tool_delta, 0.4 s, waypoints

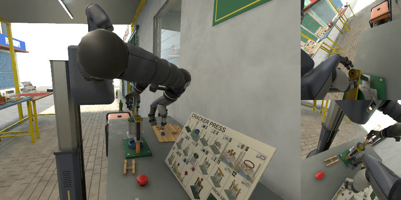R 35 215 623, 0 100 0, -56 0 83, 43, tips 14 18 124, 24 76 126, 6 76 125, -10 40 66, -21 39 60. L -106 231 984, 0 100 0, 80 0 -60, 42, tips 16 -19 124, 24 -76 125, 6 -76 125, -10 -41 60, -21 -40 54. Base. Camera 466, 0 17 98, 100 -1 0

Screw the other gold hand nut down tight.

R500500500500500499501t500500500i500500500m501501500r500500500l501500500 L500497500500500400501t499499500i500502500m500502500r500501505l500500505 B500500500
